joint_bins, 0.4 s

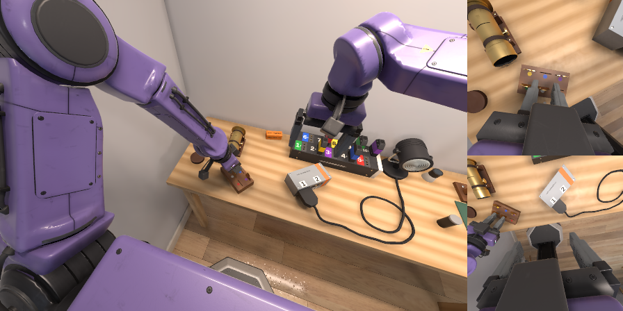R joints 136 28 66 100 98 102 -150, 444 -75 324, 0 0 -100, 0 -100 0, 94. L joints 144 6 13 124 5 -1 -35, 471 133 94, 32 -24 -91, -60 -80 0, 28. Torso joints 663. Camera 120 23 651, 57 19 -80, 31 -95 0

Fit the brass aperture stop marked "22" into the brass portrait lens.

128 128 128 128 128 128 128 255 118 128 128 125 125 135 125 76 128
